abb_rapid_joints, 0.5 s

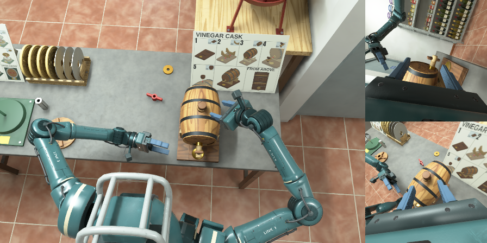R joints 106 52 -86 98 -66 62 -17, 522 -131 340, 33 63 -70, 89 -45 1, 56. L joints 89 51 -128 112 -143 -40 -60, 372 37 146, 2 -100 -1, -4 1 -100, 78. Torso joints 418. Base. Camera 59 -128 1377, 34 10 -93, 28 -96 0
T_ROB_R: MoveAbsJ [106.3,52.5,-85.7,98.3,-65.8,61.5,-16.8], vmax, fine, tool0;
T_ROB_R: g_MoveTo 56.0;
T_ROB_L: MoveAbsJ [88.7,51.2,-127.8,112.3,-143.4,-40.0,-59.5], vmax, fine, tool0;
T_ROB_L: g_MoveTo 77.7;
Set_torso [418.4];
Set_base [0.0,0.0,0.0];

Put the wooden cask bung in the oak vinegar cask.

T_ROB_R: MoveAbsJ [107.7,53.8,-84.3,97.7,-64.0,64.7,-17.5], vmax, fine, tool0;
Set_base [0.0,-0.1,0.0];
